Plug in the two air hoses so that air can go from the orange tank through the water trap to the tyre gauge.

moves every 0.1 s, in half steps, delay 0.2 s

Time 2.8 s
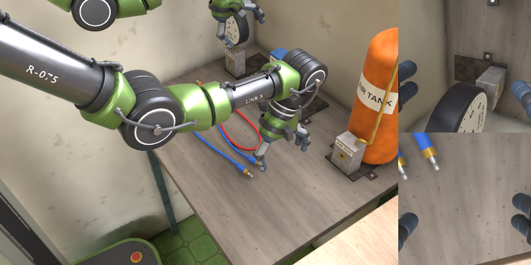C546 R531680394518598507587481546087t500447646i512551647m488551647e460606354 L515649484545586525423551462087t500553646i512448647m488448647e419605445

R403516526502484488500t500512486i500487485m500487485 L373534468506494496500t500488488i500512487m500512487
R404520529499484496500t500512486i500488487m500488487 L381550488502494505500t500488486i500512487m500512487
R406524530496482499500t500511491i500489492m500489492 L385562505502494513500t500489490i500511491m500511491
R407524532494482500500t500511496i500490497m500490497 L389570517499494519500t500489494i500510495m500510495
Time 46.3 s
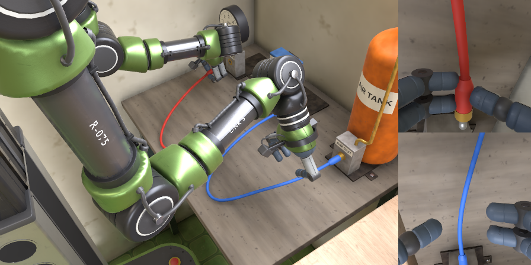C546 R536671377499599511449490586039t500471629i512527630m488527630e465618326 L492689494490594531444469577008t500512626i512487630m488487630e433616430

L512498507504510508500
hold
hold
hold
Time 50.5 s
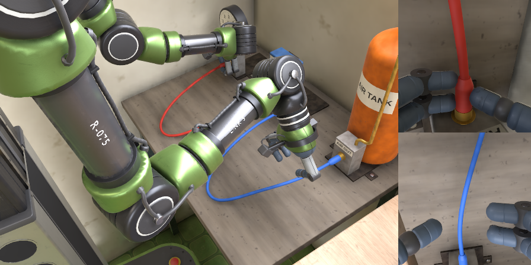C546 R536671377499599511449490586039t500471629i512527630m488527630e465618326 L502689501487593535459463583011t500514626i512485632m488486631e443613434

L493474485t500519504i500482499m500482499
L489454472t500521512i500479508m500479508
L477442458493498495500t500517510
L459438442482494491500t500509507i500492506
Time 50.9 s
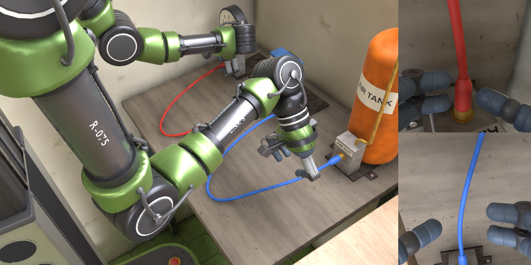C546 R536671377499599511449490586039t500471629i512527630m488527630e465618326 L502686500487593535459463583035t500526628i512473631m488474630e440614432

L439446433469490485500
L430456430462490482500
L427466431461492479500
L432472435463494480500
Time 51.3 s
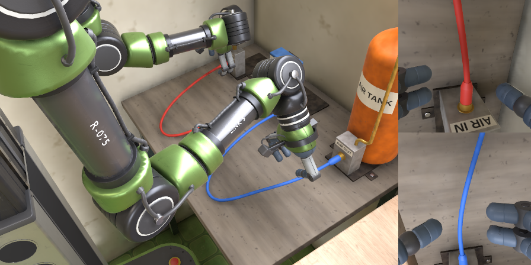C546 R536671377499599511449490586039t500471629i512527630m488527630e465618326 L495677490491597524454474585060t500539637i512462639m488462638e427617427

L440476444466496481500
L448478451472498483500
L459482461478500485500
L469488469485500488500
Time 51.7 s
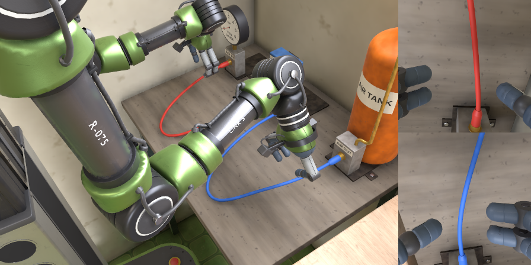C546 R536670377499599511449490586039t500471629i512527630m488527630e465618326 L484673479502600503449498586060t500539637i512462639m488462638e414618421

L480492480490500492500
L487496489
hold
hold
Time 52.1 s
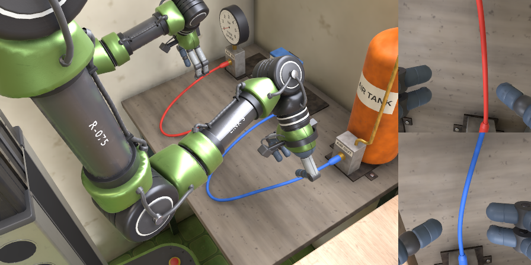C546 R536670377499599511449490586039t500471629i512527630m488527630e465618326 L480671474509599494450509586060t500539637i512462639m488462638e409618418

hold
hold
hold
hold
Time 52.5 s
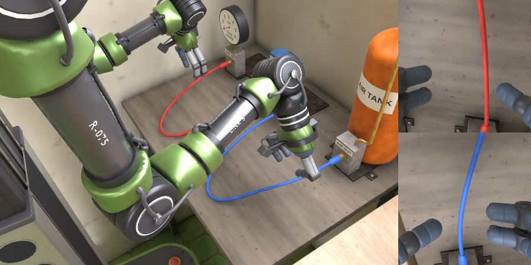C546 R536671377499599511449490586039t500471629i512527630m488527630e465618326 L479670474509599494450510586060t500539637i512462639m488462638e409618418

hold
hold
hold
hold
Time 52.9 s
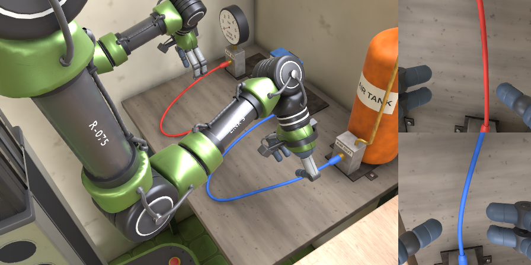C546 R536670377499599511449490586039t500471629i512527630m488527630e465618326 L479670474509599494450510586060t500539637i512462639m488462638e409618418

hold
hold
hold
hold
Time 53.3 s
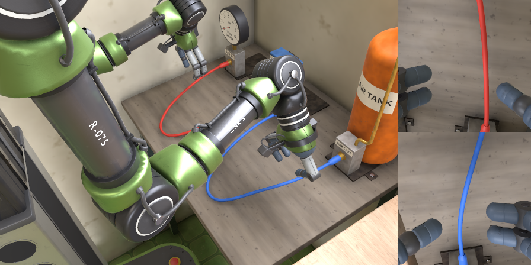C546 R536671377499599511449490586039t500471629i512527630m488527630e465618326 L479670474509599494450510586060t500539637i512462639m488462638e409618418

done
